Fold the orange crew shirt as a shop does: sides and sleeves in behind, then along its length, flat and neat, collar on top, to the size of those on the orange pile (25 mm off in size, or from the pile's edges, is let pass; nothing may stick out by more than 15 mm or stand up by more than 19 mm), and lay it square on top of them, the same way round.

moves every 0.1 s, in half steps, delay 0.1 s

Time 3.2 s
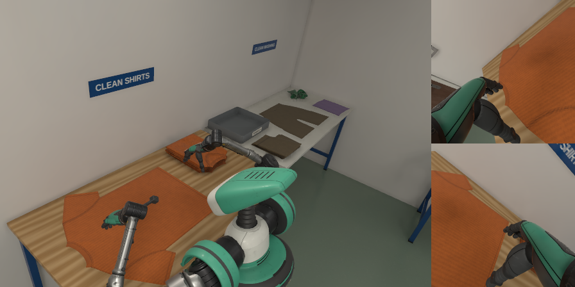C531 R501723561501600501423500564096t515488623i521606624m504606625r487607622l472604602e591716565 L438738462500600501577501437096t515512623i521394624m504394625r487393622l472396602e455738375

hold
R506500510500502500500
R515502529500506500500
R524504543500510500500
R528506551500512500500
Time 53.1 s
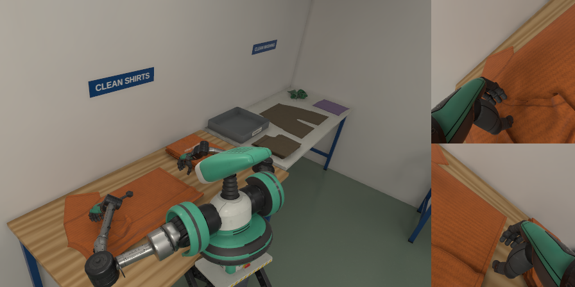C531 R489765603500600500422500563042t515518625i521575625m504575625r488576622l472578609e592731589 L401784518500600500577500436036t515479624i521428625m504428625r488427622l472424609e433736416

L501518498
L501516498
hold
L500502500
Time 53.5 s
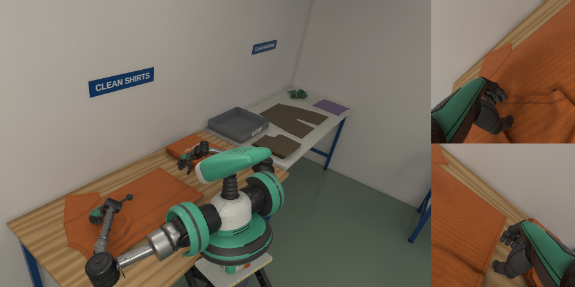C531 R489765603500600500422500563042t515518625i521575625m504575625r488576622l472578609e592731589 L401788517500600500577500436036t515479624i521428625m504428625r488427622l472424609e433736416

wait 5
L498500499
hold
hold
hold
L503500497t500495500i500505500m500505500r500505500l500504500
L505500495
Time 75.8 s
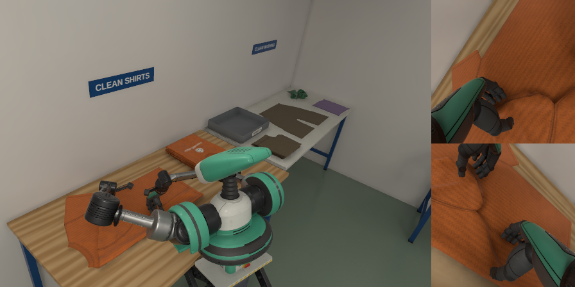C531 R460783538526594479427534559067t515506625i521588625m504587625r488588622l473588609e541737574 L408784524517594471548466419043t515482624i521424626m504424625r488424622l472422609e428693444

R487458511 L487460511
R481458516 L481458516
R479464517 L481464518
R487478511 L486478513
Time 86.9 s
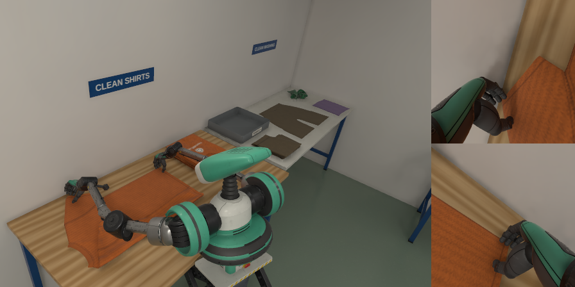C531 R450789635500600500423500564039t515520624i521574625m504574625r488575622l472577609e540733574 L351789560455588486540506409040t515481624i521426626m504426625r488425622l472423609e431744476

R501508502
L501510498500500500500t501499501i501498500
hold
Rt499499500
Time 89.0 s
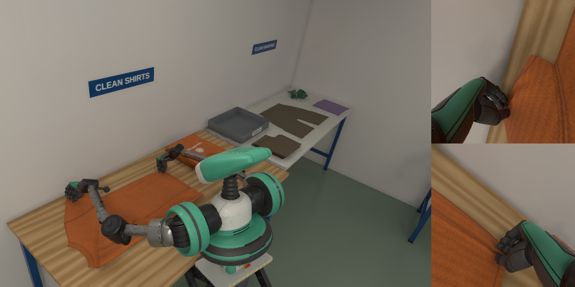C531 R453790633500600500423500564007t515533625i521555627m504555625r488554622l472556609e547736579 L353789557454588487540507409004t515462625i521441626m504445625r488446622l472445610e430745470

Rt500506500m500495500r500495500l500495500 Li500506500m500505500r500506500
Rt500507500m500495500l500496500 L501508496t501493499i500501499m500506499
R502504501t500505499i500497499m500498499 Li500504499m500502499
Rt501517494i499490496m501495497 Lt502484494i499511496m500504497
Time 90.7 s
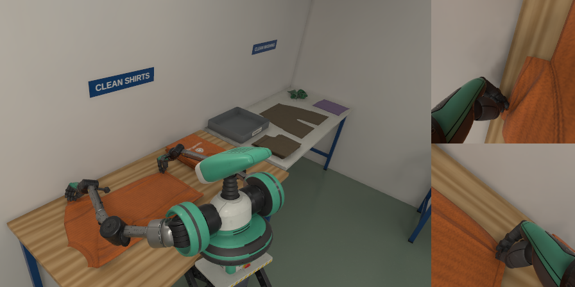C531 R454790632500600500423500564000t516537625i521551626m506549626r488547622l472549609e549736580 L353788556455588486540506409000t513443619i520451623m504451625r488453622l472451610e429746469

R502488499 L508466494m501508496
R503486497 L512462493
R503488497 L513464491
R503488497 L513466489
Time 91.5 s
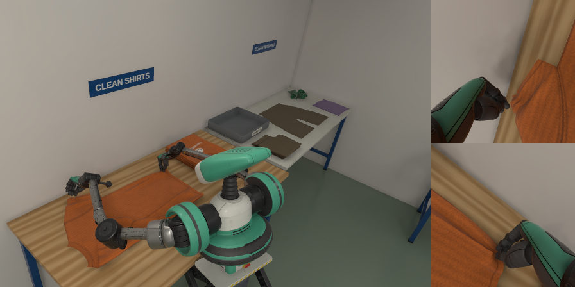C531 R455786631500600500423500564000t515538625i522551626m506549626r488547622l472549609e551735581 L357777553455588486540507409000t513443619i521452624m503451624r488451622l472449609e427743462

Lt501508502i501499502m501500501
Lt500509503i500497502m500499501
L498500499501498496500t499511502i500495501m499496501r500498500l500498500
L495498503502494492500t498519503i501490502m499488502r499490500l499494500
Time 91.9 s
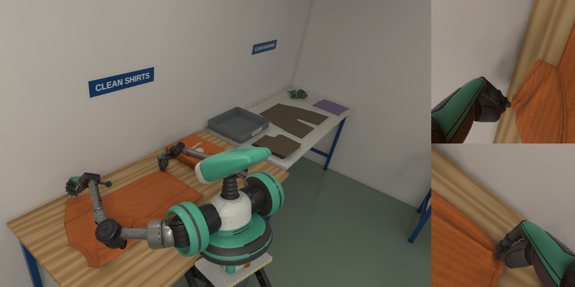C531 R455786631500600500423500564000t515538625i522551626m506549626r488547622l472549609e551735581 L357777553455588486540506409000t514446619i523450626m503453625r488449622l472447610e427743463

L493498504503492488500t499526503i503479504m498478503r500485500l499482500
L492498506504492486500t498532504i503477504m499479503r500482500l500482500
L490500506505492487500t498529503m500483501l501487500
L492498506505490487500t499513500i499496499m501492499r500492500l501493499
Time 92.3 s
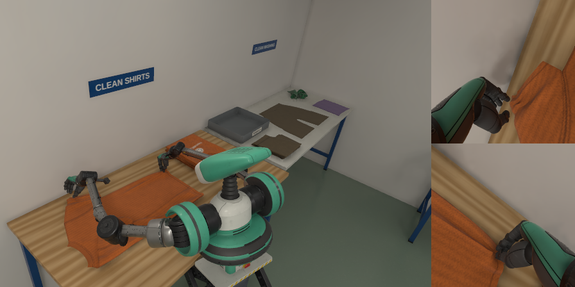C531 R455786631500600500423500564000t515538625i522551626m506549626r488547622l472549609e551735581 L355777554463592486545505411025t512472622i525432629m502433627r487432622l471429610e427742466

L491500504505488487500t501504500i499496499m501496499
L490498506505488487500t502501502i499494499
L488500505506490485500i499496498
L490500508506490485500i499496498m501500500
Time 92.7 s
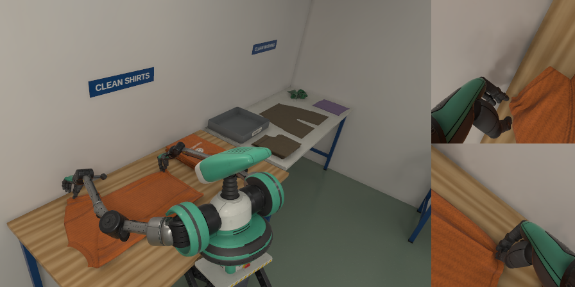C531 R455786631500600500423500564000t515538625i522551626m506549626r488547622l472549609e551735581 L354777555473595487553503415036t513480622i523431629m503428626r487427622l472425609e428740472

L490502506508490486500t501499501i499495498
L490502506507488487500i499496499
L488504505509490490500i499499499
L490506506509490490500t501500501i499501498
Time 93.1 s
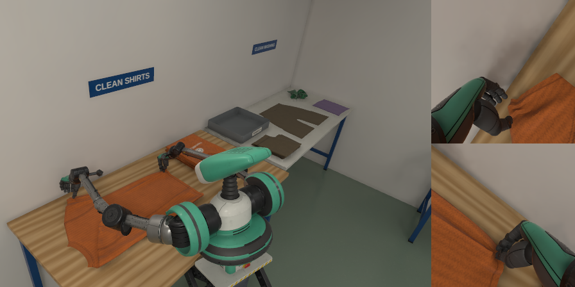C531 R455786631500600500423500564000t515538625i522551626m506549626r488547622l472549609e551735581 L352778557484598490559501419037t514479624i522426627m504427626r487427622l472425609e430737478

L491510504509490488500
L492514506509490490500
L493516502506494493500
L498518501505496497500
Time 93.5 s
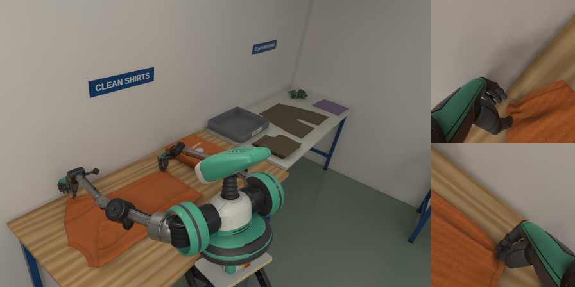C531 R455786631500600500423500564000t515538625i522551626m506549626r488547622l472549609e551735581 L351781558492600495564501423037t515479624i521428625m504427626r487427622l472425609e431733484

L499516502502498499500
L498518499
L500516500
L501518498
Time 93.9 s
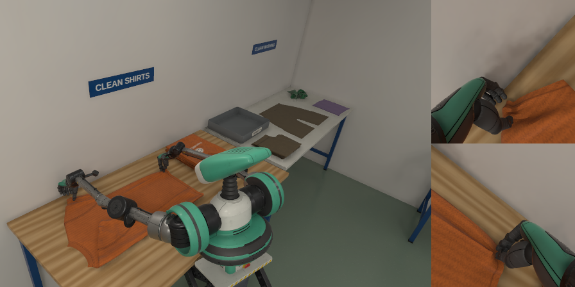C531 R455786631500600500423500564000t515538625i522551626m506549626r488547622l472549609e551735581 L351784558494600497565502424037t515479625i521427625m504427626r487427622l472425609e433732486

L500516500
L500514500
L500514500
L501516498
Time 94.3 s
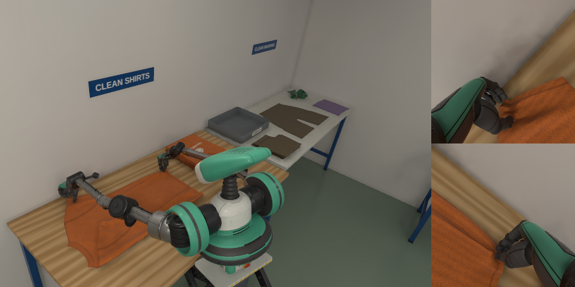C531 R455786631500600500423500564000t515537625i522551626m506549626r488547622l472549609e551735581 L351788558493600497565502424037t515479625i521427625m504427626r487427622l472425609e433732488

L500510500e507490512
Le504492509
hold
hold
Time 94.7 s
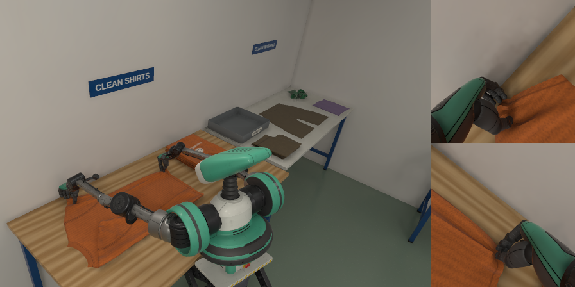C531 R455786631500600500423500564000t515537625i522551626m506549626r488547622l472549609e551735581 L351789558493600497565502424037t514479624i521427625m504427626r487427622l472425609e434731490

Lt501500500
Lt501497500i500502500m500503500r500504500l500504500
L501502498t501495500i500504500m500506500r500506500l500506500e495514486
L503502497t501495500i500504500r500506500l500506500e491526473
L503500495t501495500i500504500m500506500r500506500l500506500e489528470
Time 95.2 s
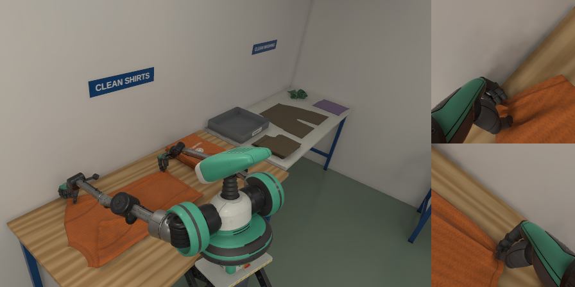C531 R455786631500600500423500564000t515537625i522551626m506549626r488547622l472549609e551735581 L351789558493600496565502424033t514478624i521429625m504430626r487430622l472428609e434731489

L503500495t501495500i500504500m500506500r500506500l501505500e491522477
L503502497t500495500i500505500m500506500r500506500l501505500e492516481
L503502497t500495500i500505500m500506500r500506500l500505500e494512484
L503500495t500495500i500505500m500506500r500506500l500504500
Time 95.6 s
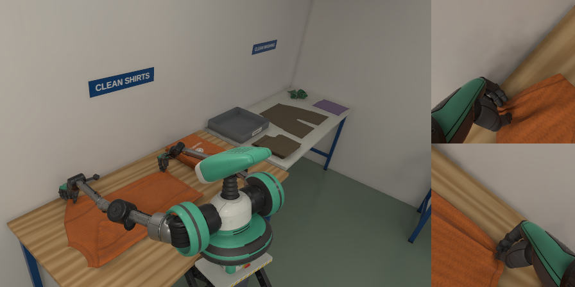C531 R455786631500600500423500564000t515537625i522551626m506549626r488547622l472549609e551735581 L351789557493600497565502424021t515472625i521435625m504438626r487438622l473435609e432736484

L503500495t500495500i500505500m500506500r500506500l500504500
L503502495t501495500i500505500m500506499r500506499l500504500
Lt500495500i500505500m500506499r500506499l500504500
L505500497t500494500i500506500m500506500r500506500l500504500
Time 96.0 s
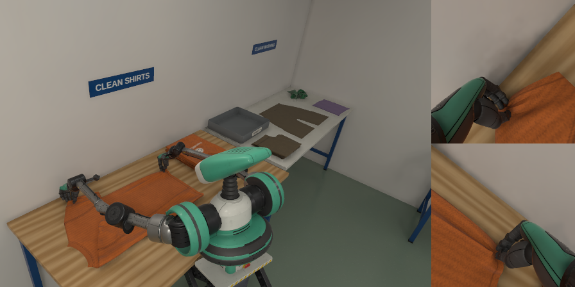C531 R455786631500600500423500564000t515537625i522551626m506549626r488547622l472549609e551735581 L352789557493600497565502424009t515467625i521441626m504445626r487445622l472441609e431738481

L503500497t500494500i500506500m500505500r500505500l500504500
L501502496t501493500i500506500m500506500r500504500l500504500
L501502498t501491499i500507499m500505499l500505500
Lt500494499i500507498m500503499l500505500
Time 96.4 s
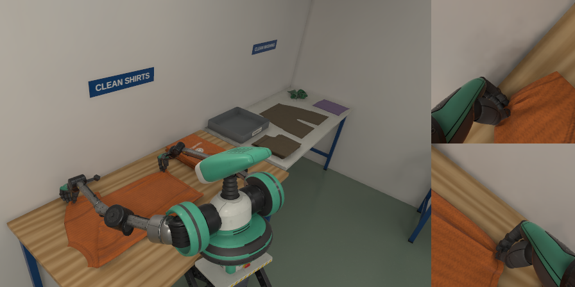C531 R455786631500600500423500564000t515537625i522551626m506549626r488547622l472549609e551735581 L352789556493600497565502424001t515463626i522445627m504449627r487452622l472446609e431739480

Lt501482494i499511496m501507496
L502496499t503471488i498516494m501510495
L505488497t504463482i497520491m502513493
L507476496
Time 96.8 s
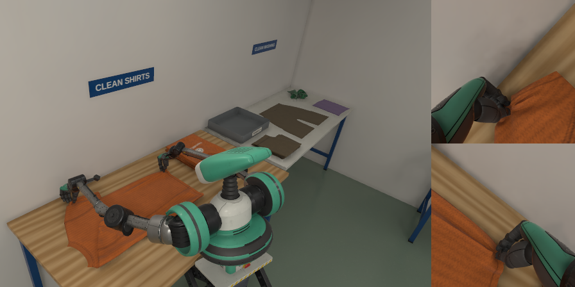C531 R455786631500600500423500564000t515537625i522551626m506549626r488547622l472549609e551735581 L353789556493600497565502424000t515461626i523447626m503450627r487453622l472450609e431739479

L508468494t504464483i496520491m503510494
L511462490
L513464489
L513464489
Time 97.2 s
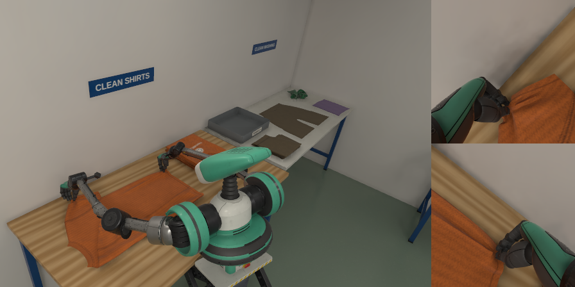C531 R455786631500600500423500564000t515537625i522551626m506549626r488547622l472549609e551735581 L354783555493600497565502424000t515460625i521446627m502451626r487453622l472451609e429740475

L513468491
L510480494
hold
hold
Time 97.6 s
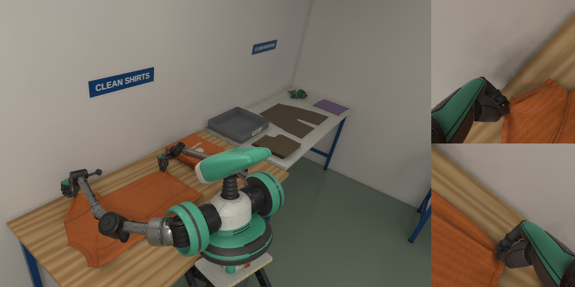C531 R455786631500600500423500564000t515537625i522551626m506549626r488547622l472549609e551735581 L356777553493600497565502424000t515459625i521446627m503451626r487453622l472451609e428740470

hold
L500498500
hold
L502496501
R502494499 L508484494502500501500
R505488497 L518468486503498503500
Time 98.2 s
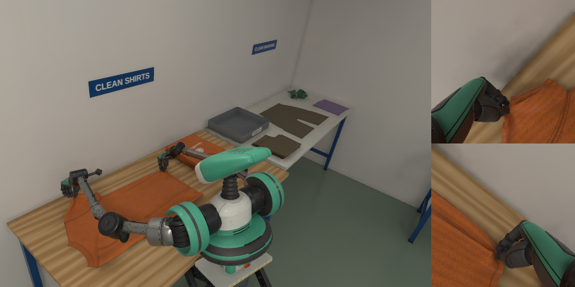C531 R455786631500600500423500564000t515537625i522551626m506549626r488547622l472549609e551735581 L356777553493600497565502424000t515459625i521446627m503451626r487453622l472451609e428740470

R508484494 L524458479505496505500
R508484492 L528456478505498505500
R508486494501500502500 L528460478505498505500
R508488494503498505500 L531462477505496505500
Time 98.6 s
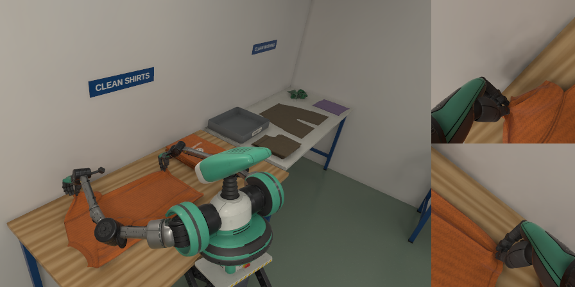C531 R456784630500600500423500564000t515537625i522551626m506549626r488547622l472549609e553734582 L360770550490599500566507426000t515459625i521446627m503451626r487453622l472451609e426741461

R510488494503500505500 L531466477507496506500
R510488492503500505500 L532466473507496506500
R510488492504500507500 L534470472509496506500
R510490492506498508500e531514508 L534472472508494508500
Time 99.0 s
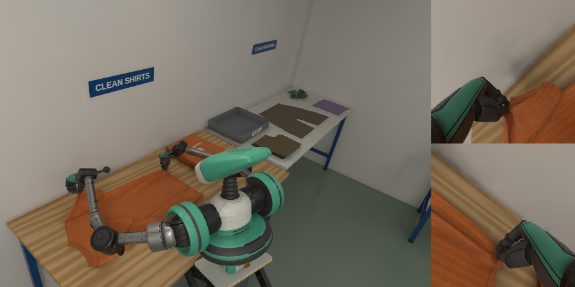C531 R457781629497600502423496563000t515538625i522551626m506549626r488547622l472549609e558734584 L366763545485599504568513428000t515459625i521446627m502451627r487453622l472451609e426742451

R510490492506500508500 L536476472508494508500
R510492492506500510500 L536478472508494508500
R512492493506500510500 L539480471508496508500
R513494491507500512500 L539484469510496509500
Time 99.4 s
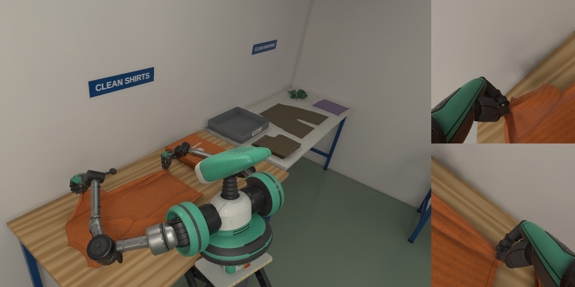C531 R459780628490599506423489563000t515538625i522551626m506549626r488547622l472549609e564737586 L373758539478597509570522432000t515459625i521446627m502450627r487453622l472451609e426741440

R513494491507500512500 L539486469510494511500
R513496491507498512500 L539490469510494511500
R512494493507498512500 L541492469510494511500
R511496490507500512500 L539496469510494509500
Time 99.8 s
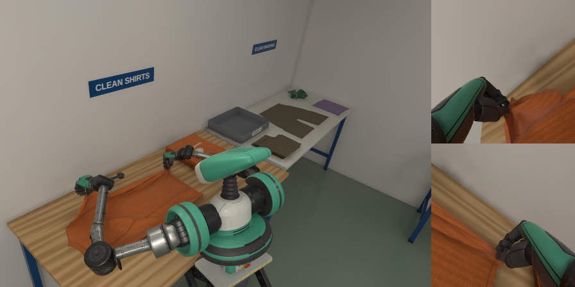C531 R461778626482598511424479562000t515538625i522551626m506549626r488547622l472549609e572739587 L380754533470594515570533437000t515459625i521446627m502450627r487453622l472451609e428737428

R508498494506500508500 L528498480507496506500
hold
R500502500 L500500500
hold
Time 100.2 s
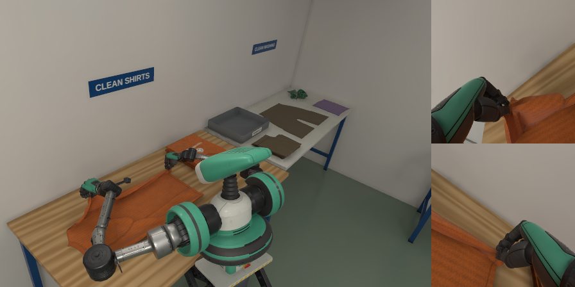C531 R462778625476596515425472560000t515538625i522551626m506549626r488547622l472549609e576740587 L386754529465592519570539441000t514459625i521446627m502450627r487453622l472451609e430731420

hold
hold
hold
hold
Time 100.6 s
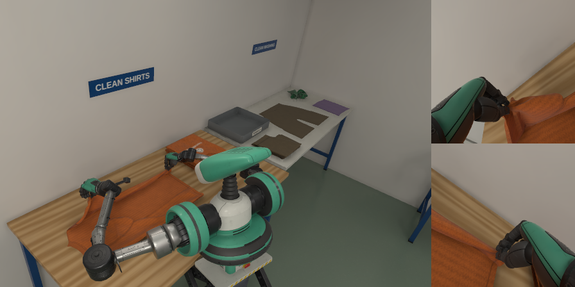C531 R462778625476596515425472560000t515538625i522551626m506549626r488547622l472549609e576740587 L385754529465592519571539441000t514459625i521446627m502450627r487453622l472451609e430731420

hold
hold
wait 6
R504498501 L501498502 B500500501
R507498504500502500500 L503498505 B500500502
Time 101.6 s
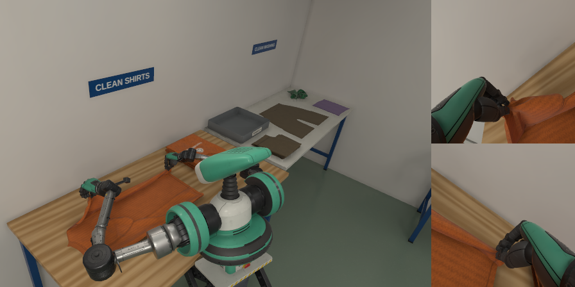C531 R462778625476596515425472560000t515538625i522551626m506549626r488547622l472549609e576740587 L385754529465592519571539441000t514459625i521446627m502450627r487453622l472451609e430731420

R511498505 L503500511500502500500 B500499505
R514500508500504500500 L504500516 B500499507
R518500511500504500500 L505500520500504500500 B499499509
R523500514500504500500 L508500525500504500500 B499499511
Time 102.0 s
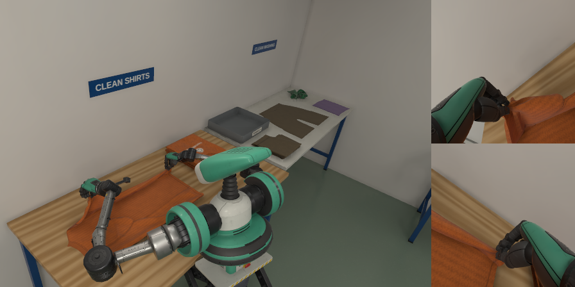C531 R463778625476596515425472561000t515538625i522551626m506549626r488547622l472549609e576740588 L385754529465592519571539441000t514459625i521446627m502450627r487453622l472451609e430734421

R526498513500506500500 L509500529500506500500 B499498513
R531498516500506500500 L510498534500506500500 B499498515
R534500521500506500500 L509498537500506500500 B499498516
R536498522500508500500 L512500540500508500500e493518533 B499498518
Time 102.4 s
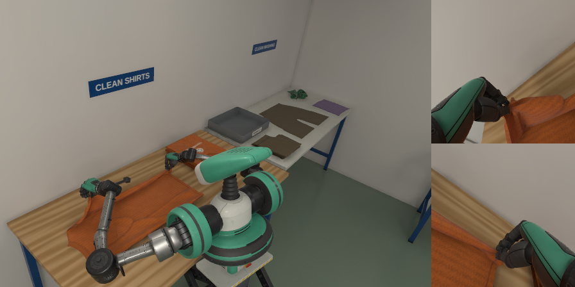C531 R463778625476596515425472560000t515538625i522551626m506549626r488547622l472549609e577740589 L386754529466592518571538441000t514459625i521446627m502450627r487453622l472451609e432738422

R538498522500508500500 L512500542502508501500 B499498519
R542498523500508500500 L513498547502508501500 B499497521
R545500524500510500500 L514498549500510500500 B499497522
R547500527500510500500 L515500553499510502500 B499497524
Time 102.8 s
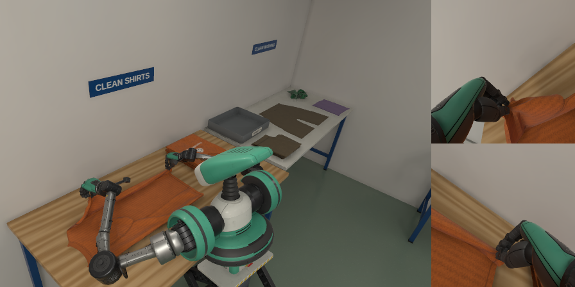C531 R463778625476596515426472561000t515538625i522551626m506549626r488547622l472549609e578740592 L386754530466592519571539441000t514459625i521446627m502450627r487453622l472451609e434743424

R549502527500510500500 L515500553499510502500 B499497524
R549498527500510500500 L515500553502510501500 B499497525
R551500528501510498500 L516500556502510501500 B498497525
R553498528501510498500 L516498558502510501500 B498497526
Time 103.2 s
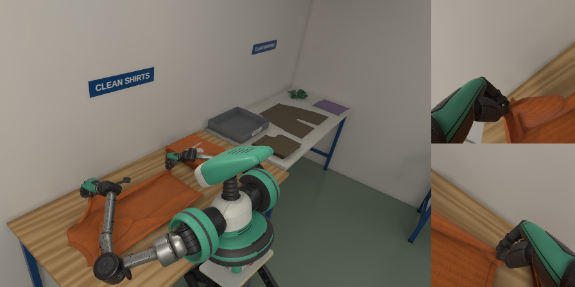C531 R463778626476596515426472561000t515538625i522551626m506549626r488547622l472549609e578739594 L386754530465592519570539440000t514459625i521446627m502450627r487453622l472451609e437746426

R553498528500510500500 L518500558500510500500 B498497526
R552498530500510500500 L518498558500510500500 B499497526
R550500530500512500500 L516500558500512500500 B499497526
R551500528500512500500 L515500555500510500500 B499497526
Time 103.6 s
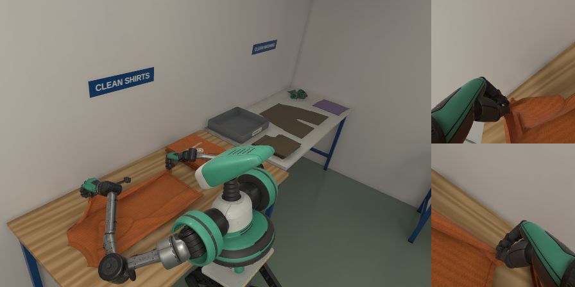C531 R464778626476596515426472561000t515538625i522551626m506549626r488547622l472549609e579737597 L386754530465592519570539440000t514459625i521446627m502450627r487453622l472451609e440749428

R549502527498510499500 L516498556502510501500e494498540 B499497525
R549498527500508500500 L517500554502510501500 B499497524
R547498527500510500500 L514498551502510501500 B498497523
R543500524500510500500 L514500549500510500500 B498497522
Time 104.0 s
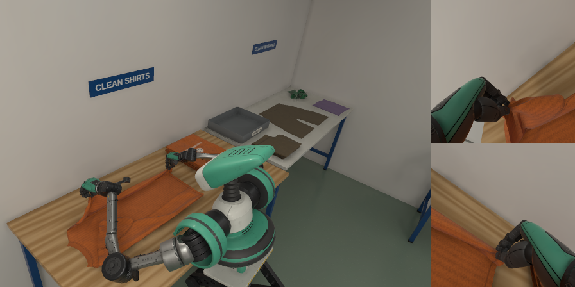C531 R464778626476596515426472561000t515538625i522551626m506549626r488547622l472549609e579736599 L386754531466592519570539440000t514459625i521446627m502450627r487453622l472451609e443749429

R542500521501508498500 L515498545500508500500 B499497521
R540498521501508498500 L513500545500508500500 B499498520
R536500522500508500500 L510500542500508500500 B499498519
R532500519500506500500 L509498535502506501500 B499498517
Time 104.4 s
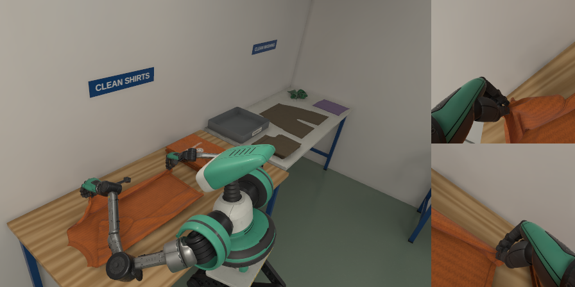C531 R464778626477596515426472561000t515538625i522551626m506549626r488547622l472549609e579734601 L386754531466592519570538440000t514459625i521446627m502450627r487453622l472451609e446749430

R529498516500506500500 L510498532502506501500 B499498515
R527500515 L509500529 B499498513
R522500512500504500500 L508498525500504500500 B500498511
R518500511500504500500 L505498520500504500500 B500499509
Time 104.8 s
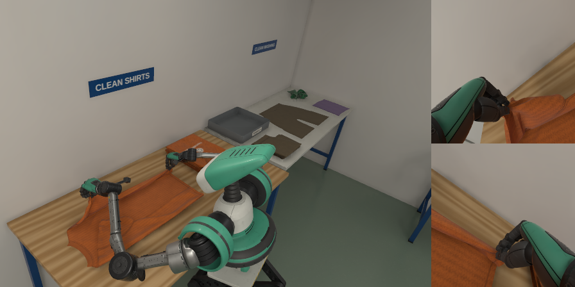C531 R464778626477596515426472561000t515538625i522551626m506549626r488547622l472549609e579732602 L386754531466592519570539441000t514459625i521446627m502450627r487453622l472451609e449749431

R513500507 L504500516 B500500507
R509498504500502500500 L502500509500502500500 B499500505
R506496502
L501498502
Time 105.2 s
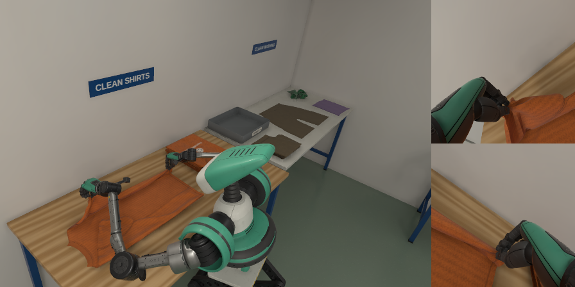C531 R464778626477596515426472561000t515538625i522551626m506549626r488547622l472549609e579731603 L386754530466592519570538440000t514459625i521446627m502450627r487453622l472451609e449749432

hold
hold
R500500500
hold
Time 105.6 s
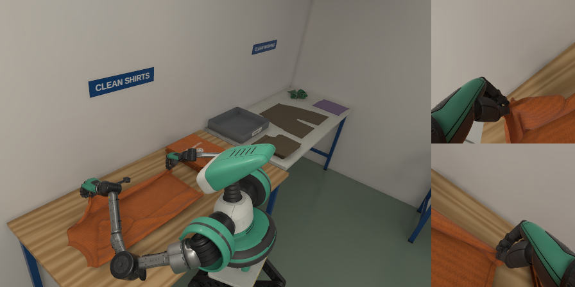C531 R464778626477596515426472561000t515538625i522551626m506549626r488547622l472549609e579731602 L386754531466592519570539440000t514459625i521446627m502450627r487453622l472451609e450749432

hold
hold
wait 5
R500498494501500504500 L513500483503496505500
R499498489504498509500 L525502467506494508500
